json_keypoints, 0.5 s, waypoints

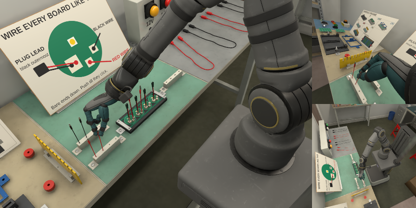R 413 225 110, -26 40 -88, 84 54 0, 0, tips 13 30 105, 14 44 106, 5 37 59. Base. Camera 18 404 635, 47 -49 -73, -75 -66 -4
{"arm": {"points": [443.5, 176.4, 215.9, 404.1, 219.3, 110.5, 421.0, 230.0, 110.5], "thumb": [12.5, 30.5, 105.1], "index": [13.8, 43.9, 105.6], "middle": [5.5, 36.6, 59.0]}, "base": [0.0, 0.0, 0.000]}

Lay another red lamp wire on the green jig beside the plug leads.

{"arm": {"points": [443.3, 163.8, 261.9, 404.0, 206.7, 156.4, 420.9, 217.5, 156.4], "thumb": [13.0, 35.4, 103.8], "index": [13.9, 43.0, 104.8], "middle": [5.4, 36.6, 58.9]}}
